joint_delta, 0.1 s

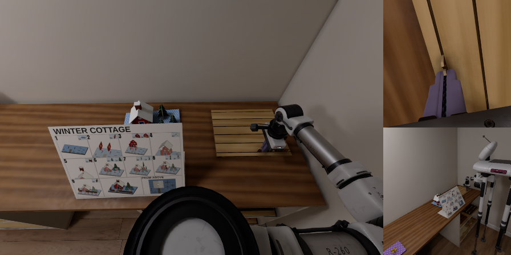R joints 94 84 -100 105 -98 82 -79, 601 -323 41, -1 0 -100, 100 1 -1, 2. Torso joints 682. Base. Head 0 53. Camera 244 0 666, 61 0 -80, 0 -100 0

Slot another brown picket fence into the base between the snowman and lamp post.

R497518520519520516517498 B500500500
